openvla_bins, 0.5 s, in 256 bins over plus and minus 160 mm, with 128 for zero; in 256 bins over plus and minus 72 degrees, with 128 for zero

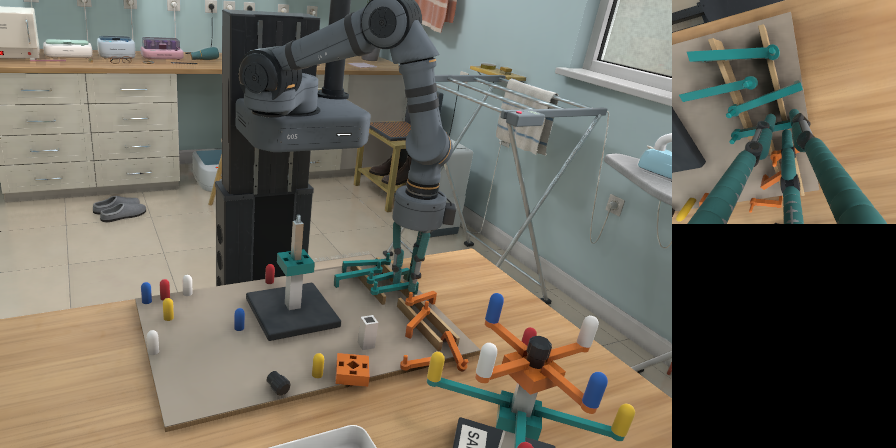R 151 119 1188, -9 90 42, 58 -30 76, 27. Base. Camera 1467, 9 -90 -43

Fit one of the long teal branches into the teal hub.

128 128 128 129 128 127 19 128 128 128
